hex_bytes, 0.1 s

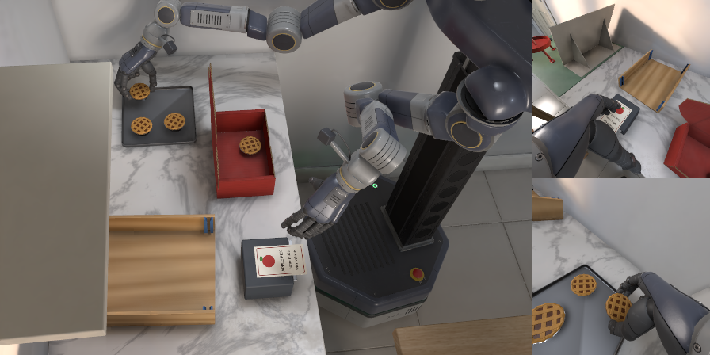R -269 1263 1079, 8 98 -19, -93 0 -37, 48, tips 15 16 124, 24 79 126, 6 79 125, -10 40 61, -21 40 56. L 141 1105 647, -34 84 41, 47 -23 85, 96, tips 15 12 123, 21 -106 124, 4 -106 125, -13 -107 122, -28 -104 102. Base. Camera 1321, 5 84 54, 100 -6 0

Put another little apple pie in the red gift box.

80A7F97B9800800800A7C800800800800800800800800800800800800800800800800800800800800800000800800800800800800800800800800800800800800800800800800
